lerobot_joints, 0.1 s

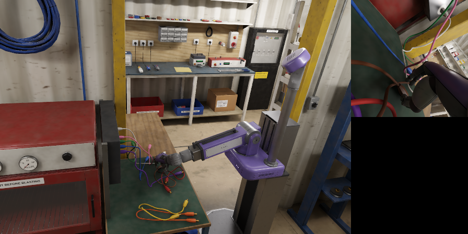R joints -4 76 34 -59 -68 67, 607 -127 39, -12 -43 -89, 65 -72 26, 31, tips 15 24 122, 23 71 123, 6 71 123, -9 32 79, -18 32 70. Torso joints 703. Base. Camera 988 1286 1157, -28 -85 -45, -96 28 8
{"j1.pos": -3.5, "j2.pos": 75.6, "j3.pos": 34.1, "j4.pos": -59.1, "j5.pos": -67.8, "j6.pos": 67.1, "grip.pos": 34, "thumb_x.pos": 14.8, "thumb_y.pos": 24.1, "thumb_z.pos": 121.7, "index_x.pos": 23.4, "index_y.pos": 70.5, "index_z.pos": 123.0, "middle_x.pos": 5.9, "middle_y.pos": 70.6, "middle_z.pos": 123.2, "ring_x.pos": -9.2, "ring_y.pos": 31.5, "ring_z.pos": 78.5, "little_x.pos": -18.2, "little_y.pos": 32.0, "little_z.pos": 70.0, "t1.pos": 703.0, "forward.pos": 0.0, "left.pos": 0.0, "turn_left.pos": 0.0}

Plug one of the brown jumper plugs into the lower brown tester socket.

{"j1.pos": -4.0, "j2.pos": 73.3, "j3.pos": 36.9, "j4.pos": -61.9, "j5.pos": -67.2, "j6.pos": 70.8, "grip.pos": 34, "thumb_x.pos": 14.7, "thumb_y.pos": 23.9, "thumb_z.pos": 121.7, "index_x.pos": 23.1, "index_y.pos": 70.3, "index_z.pos": 123.0, "middle_x.pos": 6.7, "middle_y.pos": 70.4, "middle_z.pos": 123.7, "ring_x.pos": -8.7, "ring_y.pos": 31.1, "ring_z.pos": 77.0, "little_x.pos": -17.8, "little_y.pos": 32.6, "little_z.pos": 70.6, "t1.pos": 703.1, "forward.pos": 0.0, "left.pos": 0.1, "turn_left.pos": 0.0}
